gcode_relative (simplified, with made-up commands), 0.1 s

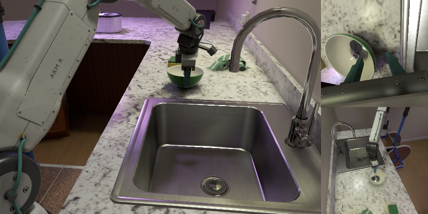R 567 642 235, -2 30 -95, 6 -95 -30, 56. Camera 570 -387 610, -9 89 -44, 99 10 0

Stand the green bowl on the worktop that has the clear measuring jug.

G91 G1 X0.6 Y-4.4 Z16.3
